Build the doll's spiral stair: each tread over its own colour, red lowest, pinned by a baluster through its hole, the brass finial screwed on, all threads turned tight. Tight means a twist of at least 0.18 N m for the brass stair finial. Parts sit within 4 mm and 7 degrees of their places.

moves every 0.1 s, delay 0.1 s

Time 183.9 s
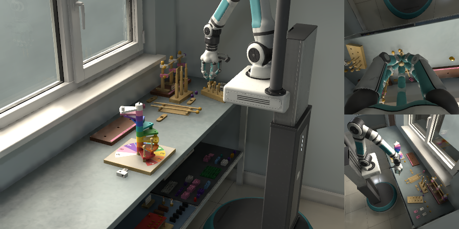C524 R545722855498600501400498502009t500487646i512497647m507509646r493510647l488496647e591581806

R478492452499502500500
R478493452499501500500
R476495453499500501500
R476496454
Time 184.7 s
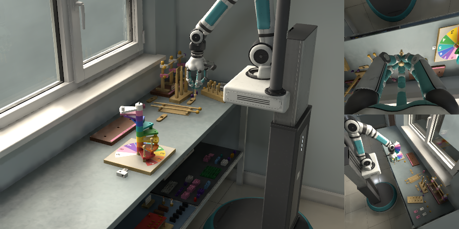C524 R525718816497600502400497504009t500487646i512497647m507509646r493510647l488496647e594580797

R473501455
R472503455499501501500
R471504455499502501500
R471506455498502501500
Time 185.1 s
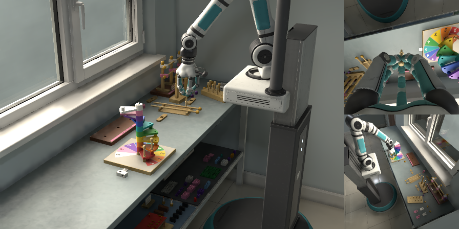C524 R512720793497600502400497506009t500487646i512497647m507509646r493510647l488496647e583582794

R470507456498503501500
R470508457499503501500t500508495i486503491m493490493r507489492l514503492
R469510457499503501500
R469513458499504501500
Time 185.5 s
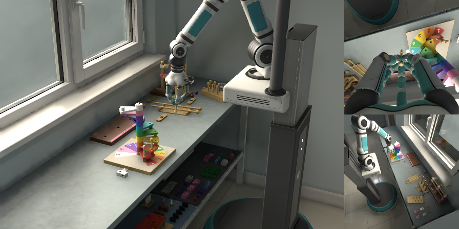C524 R499724774496600501401496510008t500486646i512496647m507509646r493510647l488496647e570586788

R469514460499504501500
R471516463499504501500
R473517468499504501500
R477516476499504501500
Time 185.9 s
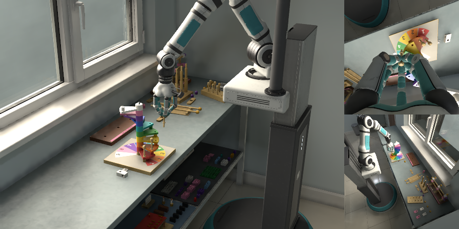C524 R486731758496600501401496517008t500486646i512496647m507509646r493509647l488496647e556594779

R482515483499503501500
R489511491499502501500
R495507497t500509495i486504492m494491494l514504492
R498503500500501500500
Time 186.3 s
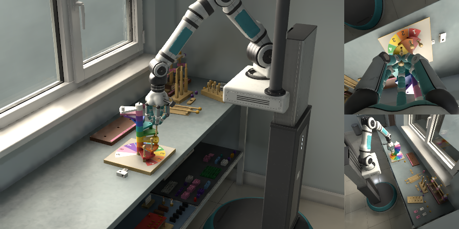C524 R480736753495600501402495520008t500486646i512496647m507509646r493509647l488496647e550599776

hold
hold
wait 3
R502499502
hold
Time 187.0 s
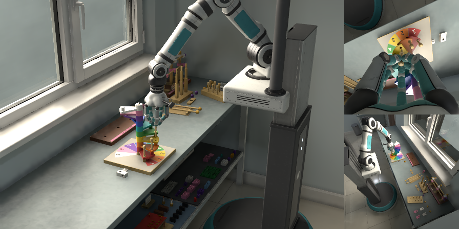C524 R480737753496600501402496521008t500486646i512496647m507509646r493509647l488496647e549599776

hold
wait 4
R501500501
R501502501500500499500
R500504501500500498500
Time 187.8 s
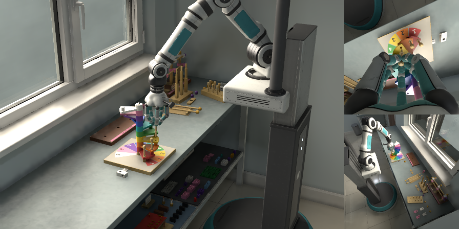C524 R480737753496600501402496521008t500486646i512496647m507509646r493509647l488496647e548600776

R500505501500500498500
R501505501
R501504501
R501504501
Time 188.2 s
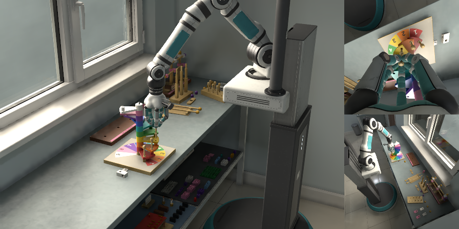C524 R480740753498600501402498521008t500486646i512496647m507509646r493509647l488496647e546602775

R501505500
R501505500
R502504500
R502503501
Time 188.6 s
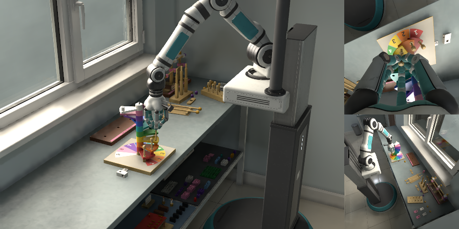C524 R480742753498600501402498521008t500486646i512496647m507509646r493509647l488496647e545603775

R501503501
R501501500
R501500499
R501499499i486503493r507489492
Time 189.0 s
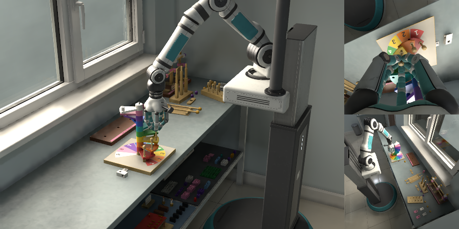C524 R480743753498600501402498521008t500486646i512496647m507509646r493509647l488496647e544603775

hold
R501501500
R501503500
R501504501
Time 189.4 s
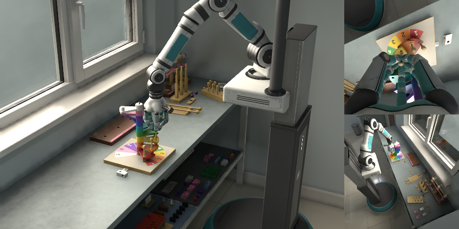C524 R480744753498600501402498521008t500486646i512496647m507509646r493509646l488496647e544604774

R501504501
R501504500
R501504500
R501503500
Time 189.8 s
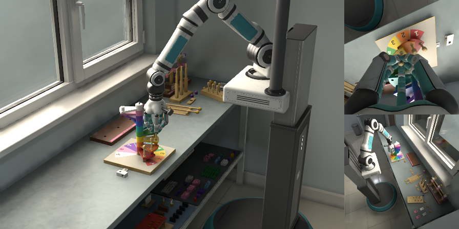C524 R480746753498600501402498521008t500486646i512496648m507509646r493509646l488496647e543605774

R501502501
R502501501
hold
hold
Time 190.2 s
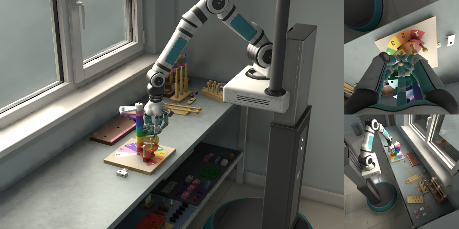C524 R480747753498600501402498521008t500486646i512496647m507509646r493509646l488496647e542606774

hold
Rt500505497i493502496m497496497r503494496l507502496
R501499500t500499500i499500500m500499500r500499500l501500500
Ri501500500m501500500r500501500l499500500
Rm501500500
Rt500500499i501500499m501501499r500501499l500500499
